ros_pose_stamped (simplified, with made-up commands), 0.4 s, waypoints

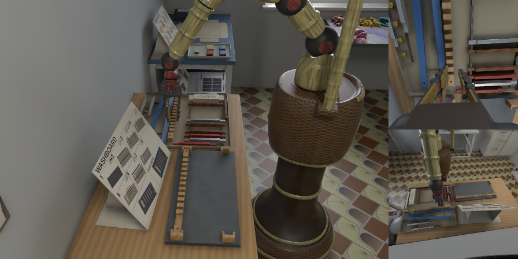R 632 175 95, 0 1 -100, -97 -24 0, 28. Base. Camera 155 1376 950, 24 -77 -59, -96 -29 -1
pose: {position: {x: 0.6322, y: 0.1753, z: 0.0952}, orientation: {x: -0.787, y: 0.616, z: 0.004, w: 0.003}}
gripper: {position: 0.0283}
base: {forward: 0.0000, left: 0.0000, turn_left: 0.000}

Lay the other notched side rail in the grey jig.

pose: {position: {x: 0.6512, y: 0.1418, z: 0.0586}, orientation: {x: -0.790, y: 0.613, z: 0.000, w: -0.001}}
